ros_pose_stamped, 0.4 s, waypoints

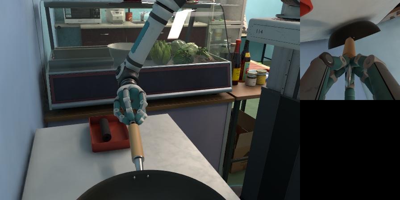R 653 -69 128, 35 90 -27, -15 34 93, 12, tips 0 -16 146, 12 -4 147, 7 10 146, -9 11 146, -16 -6 147. Base. Camera 965 550 480, -47 -79 -38, -86 50 2
pose: {position: {x: 0.6532, y: -0.0689, z: 0.1281}, orientation: {x: 0.042, y: 0.796, z: 0.572, w: 0.192}}
gripper: {position: 0.0124}
thumb: {thumb_x: 0.0000, thumb_y: -0.0157, thumb_z: 0.1464}
index: {index_x: 0.0123, index_y: -0.0040, index_z: 0.1467}
middle: {middle_x: 0.0074, middle_y: 0.0100, middle_z: 0.1462}
ring: {ring_x: -0.0089, ring_y: 0.0114, ring_z: 0.1465}
little: {little_x: -0.0156, little_y: -0.0055, little_z: 0.1469}
base: {forward: 0.0000, left: 0.0000, turn_left: 0.000}

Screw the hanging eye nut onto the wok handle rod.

pose: {position: {x: 0.6561, y: -0.0628, z: 0.1255}, orientation: {x: 0.042, y: 0.796, z: 0.572, w: 0.192}}
gripper: {position: 0.0000}
thumb: {thumb_x: 0.0010, thumb_y: -0.0064, thumb_z: 0.1413}
index: {index_x: 0.0043, index_y: 0.0000, index_z: 0.1417}
middle: {middle_x: -0.0013, middle_y: -0.0012, middle_z: 0.1380}
ring: {ring_x: -0.0026, ring_y: -0.0002, ring_z: 0.1389}
little: {little_x: -0.0018, little_y: -0.0012, little_z: 0.1389}
